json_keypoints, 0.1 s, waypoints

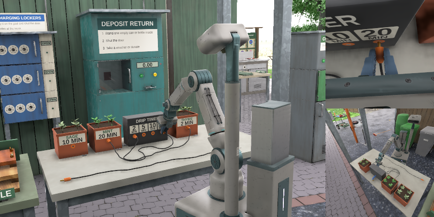R 669 -190 69, 54 -16 -83, -29 -96 0, 14. Base. Camera -768 1105 602, 73 -66 -20, -67 -74 -4
{"arm": {"points": [604.1, -170.1, 168.6, 673.6, -173.6, 69.4, 663.9, -206.1, 69.5]}, "base": [0.0, 0.0, 0.000]}

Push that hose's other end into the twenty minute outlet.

{"arm": {"points": [623.4, -175.4, 168.2, 691.7, -185.0, 69.5, 685.9, -204.2, 69.4]}}
